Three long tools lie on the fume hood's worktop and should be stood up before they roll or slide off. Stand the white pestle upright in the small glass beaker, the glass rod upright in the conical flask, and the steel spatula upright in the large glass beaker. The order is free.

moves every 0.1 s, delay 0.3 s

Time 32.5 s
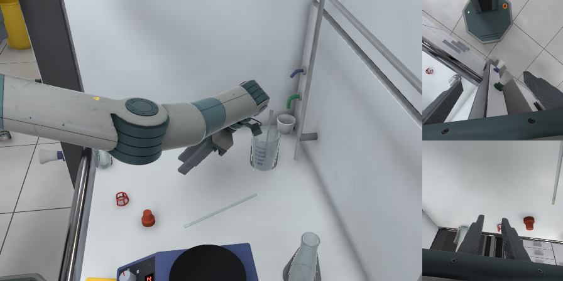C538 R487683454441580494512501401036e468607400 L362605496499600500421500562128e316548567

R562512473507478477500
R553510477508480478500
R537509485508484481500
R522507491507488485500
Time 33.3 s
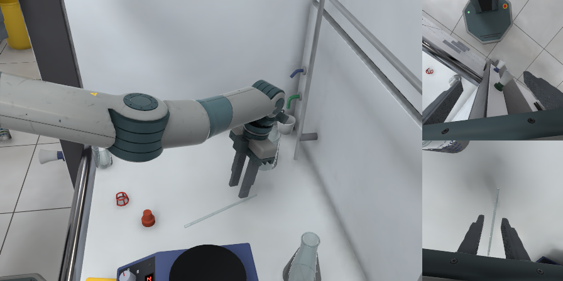C538 R519690440483598490550500414036e468603392 L362605496499600500421500562128e316548567

hold
R498498499
R498503499500500500494
R497511498
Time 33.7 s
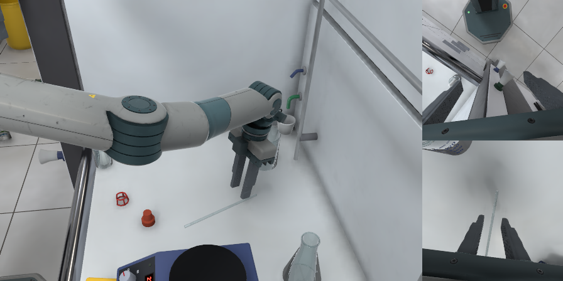C538 R520690441485598491551500414036e468603391 L362605496499600500421500562128e316548567

R497520499
R497525498
R497524499
R498518499
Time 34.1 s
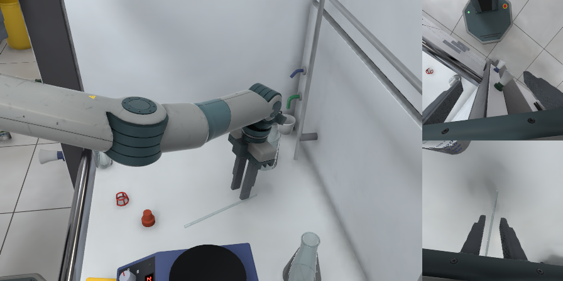C538 R520695440484598491551500414030e468604392 L362605496500600500421500562128e316548567

R497511500
R498504499
hold
hold
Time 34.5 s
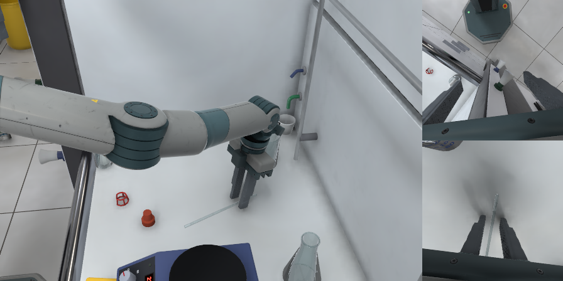C538 R519701440484598491551500414030e467608394 L362605496499600500421500562128e316548567

hold
R498500499500501500470
hold
hold
hold
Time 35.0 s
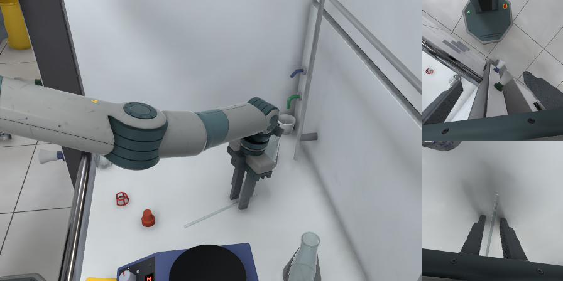C538 R519701440485598491551500414023e467608393 L362605496500600500421500562128e316548567

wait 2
R498495500501502499500
R498489501501504498500
R500478501502509496500
R501467501502513495500e501481481
